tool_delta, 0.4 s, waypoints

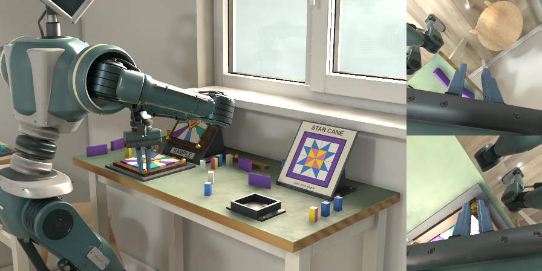R -190 541 1723, 4 99 -10, -94 1 -34, 13. L -494 417 2097, 1 100 -1, 18 1 98, 28. Base. Camera 572, 0 25 97, 100 2 0

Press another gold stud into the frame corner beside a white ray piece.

R500500499500500500487 L500501500500500500500 B500500500
